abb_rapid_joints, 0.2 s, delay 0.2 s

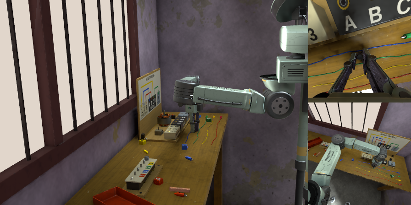R joints -13 98 92 104 83 86 -75, 613 -314 21, 0 0 -100, -26 -97 0, 16. Torso joints 619. Base. Camera 307 1441 556, 28 -94 -21, -96 -27 -4
MoveAbsJ [-13.2,98.1,91.9,104.0,82.6,85.9,-75.5], vmax, fine, tool0;
g_MoveTo 16.1;
Set_torso [618.7];
Set_base [0.0,0.0,0.0];

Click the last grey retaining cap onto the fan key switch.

MoveAbsJ [-13.9,100.3,89.2,104.3,80.4,87.5,-74.8], vmax, fine, tool0;
g_MoveTo 0.2;
Set_base [-0.1,0.1,0.0];
